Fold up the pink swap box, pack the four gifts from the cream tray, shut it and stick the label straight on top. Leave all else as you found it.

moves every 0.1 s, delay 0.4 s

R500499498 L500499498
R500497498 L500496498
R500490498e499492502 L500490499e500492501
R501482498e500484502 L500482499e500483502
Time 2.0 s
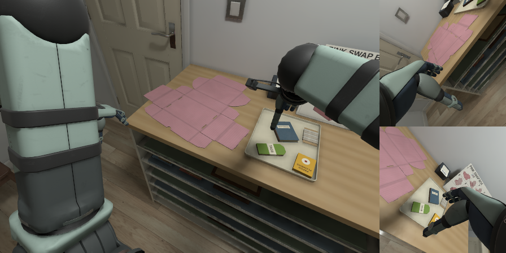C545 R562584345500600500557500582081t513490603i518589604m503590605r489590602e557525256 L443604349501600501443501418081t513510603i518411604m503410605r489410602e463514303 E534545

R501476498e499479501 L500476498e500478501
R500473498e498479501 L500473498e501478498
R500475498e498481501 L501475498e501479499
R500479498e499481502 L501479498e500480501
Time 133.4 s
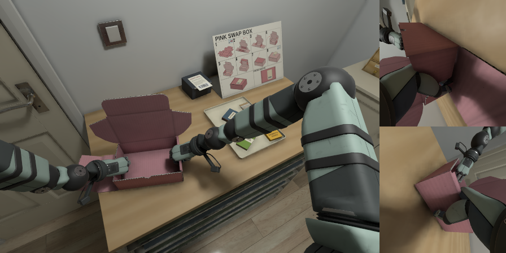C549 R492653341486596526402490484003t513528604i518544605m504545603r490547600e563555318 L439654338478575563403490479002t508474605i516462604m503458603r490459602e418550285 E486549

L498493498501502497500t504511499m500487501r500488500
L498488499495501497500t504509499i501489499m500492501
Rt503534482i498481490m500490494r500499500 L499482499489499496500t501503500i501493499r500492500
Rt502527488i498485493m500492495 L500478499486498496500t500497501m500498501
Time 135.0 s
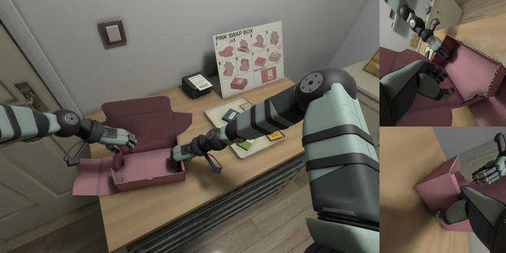C549 R493653341485595527402490483004t511527604i515543605m504544602r490547601e564555318 L451628338497598517402500480028t513481605i518441605m503440605r490440602e426534278 E486549

L547510512499500501500
L529506507
L510501501
L500499498
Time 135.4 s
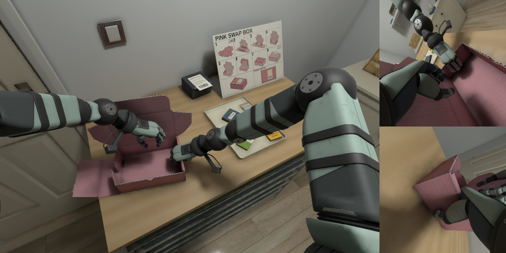C549 R492653341485595527402490484004t512527605i521542604m505544602r490547601e564555318 L474628343499600510402501478028t513481605i518441605m503440605r490440602e437537283 E486549

hold
hold
hold
Rt502525490 L500503501499492500500
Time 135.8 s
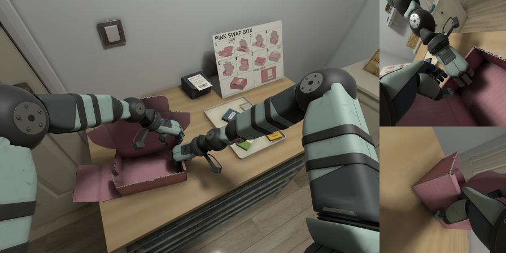C549 R492653341485595527402490484004t512527605i522542604m505544602r490547601e563555317 L487631346497600508402499478028t513481605i518441605m503440605r490440602e444541286 E486549

R500500499t502522491i495490495m499493496 L501506502498485499500
Rt502520492i495491495 L501507500499489499500
R499500499t502519493i495492496m499494496r501499500 L499508499
R499500499i497493497m500494497 L499509498
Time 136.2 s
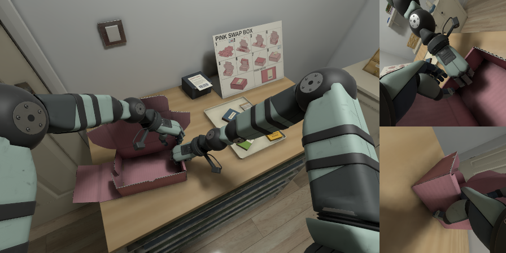C549 R492653341485595527402490484004t512527605i522542604m505544602r490547601e564555318 L487631347498600509402500478028t513481605i518441605m503440605r490440602e445541287 E486549

R499500499t503519494i499495498m501495497 L499508499
Rt504520493i500494498m501494497
Rt504522492i499492497m501493496
Rt503523491i499490496m500492496r500498499 L498503498
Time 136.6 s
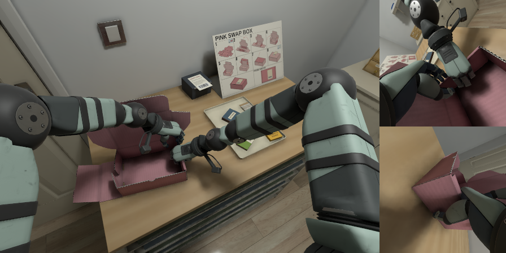C549 R492653341485595527402490483004t511526605i518542604m503544602r490547601e564555318 L487634347498600506407500464028t513481605i518441605m503440605r490440602e445542287 E486549

Rm500492495 Lm500499501
Ri500491496 Li499500500
Rt504522492 L497501498
L496500497
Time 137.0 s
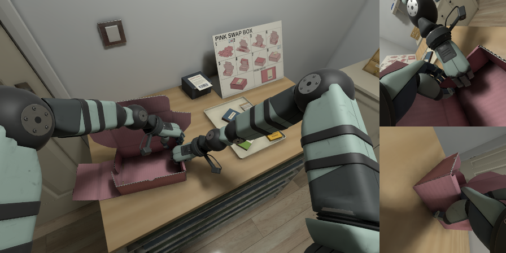C549 R492654341485595527402490483005t512527605i517543605m504545603r490547601e563556318 L487636348498600507407501464028t513481605i518441605m503441605r490440602e445543288 E486549

L496502497
R500499498 L498506498
L498509498i500502500m500499500
L497511498i500502500
L497514498
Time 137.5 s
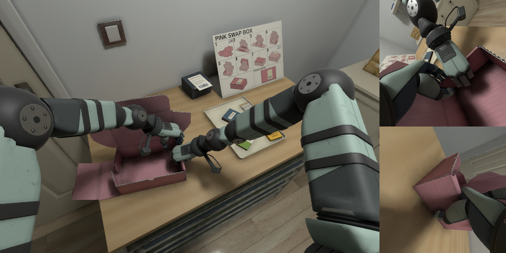C549 R492654341485595527402489483004t512527605i518543605m504545603r490547601e563556318 L487636347498600507407501464029t513481605i517439605m503441605r490440602e445543287 E486549

L496516498m500497501
L496517498
Lm499495503
Li500502501m499493504
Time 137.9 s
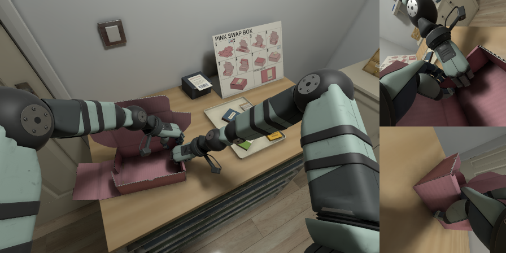C549 R492654342485595528402490483004t512527605i518543605m504545603r490547601e563556318 L487636348499600508407502465028t513481605i517440605m504442605r490440602e445544288 E486549

hold
L495513497m499491505
L495509499497502503500i501502500
L495503500496505503500i501503500m499490505
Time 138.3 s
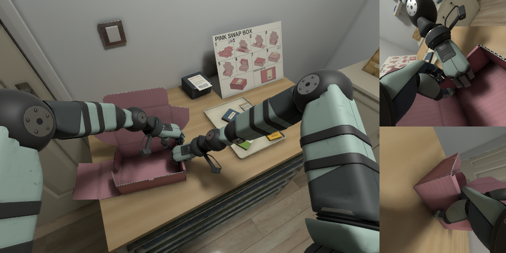C549 R492654342485595528402490483004t512527605i518543605m504545603r490547601e563556319 L488637349500600509407503465027t513481605i517440605m504444603r490440602e444545289 E486549

L495498501496505502500
L496494502497505501500i500505499m499490504
Rt504518493i498492496m500493496 L498498500
Rt503516495i498493497m500494497r500499500 L500504498
Ri499493497 L500507497i499499500m500497500
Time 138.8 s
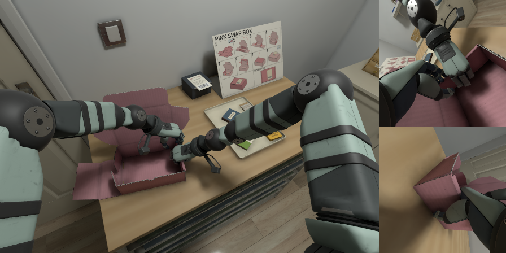C549 R492654342485595528402490483004t512527605i518543605m504545603r490547601e563556319 L487636348500600506405502468028t513481605i518438606m503443605r490440602e444545289 E486549

Rt503518494i500492497 L499508497i500498500m500498500
Rt503521492i500491496m501493496 L498510497i500498500m500498499
Rt503522492i499490496 L497510498m500498500
Ri499488496m500492496 L497512497m500498500
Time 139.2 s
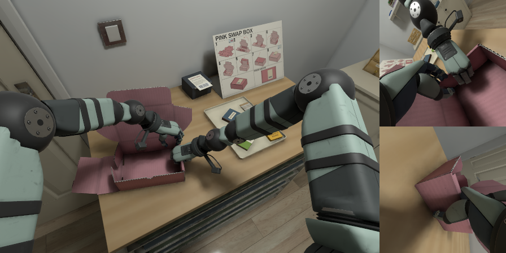C549 R492654341486595527402490483005t513527605i517544605m503545603r490546601e564555318 L486635349500600504404501472029t513481605i518443605m503436608r490440602e444546289 E486549

Ri500489496 L497513497m500497502
L498513497498500502500i500498500
L498512497i500497501
Ri499488494m502491494
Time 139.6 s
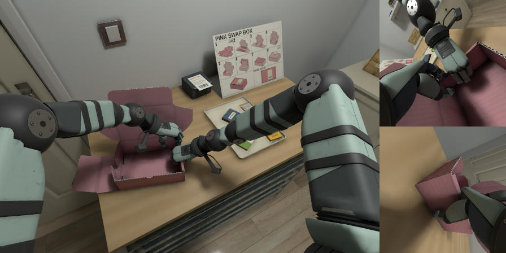C549 R492654341485595527402490483004t513527605i517544605m504545603r490546601e564556318 L486637349500600505404501472029t513481605i518441605m503439605r490440602e443547290 E486549

Li500496501
Li499495501m500496504
Rt501521492i498489495m499493496 Li500499500
R500500499t501518494i498491496m498495498 Li500501500m500499502
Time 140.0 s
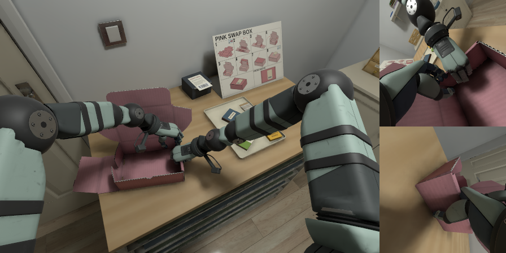C549 R492654342485595528402490483004t512527605i518544606m502545603r490546601e563556319 L486638350501600506404502473027t513481605i518443605m503440604r490440602e443548290 E486549

R500502499t501516495i497492497m498496499
Rt501515495 Lm500502500
R500502499t501513496i499494498m500497499r499501500
Lm501502500
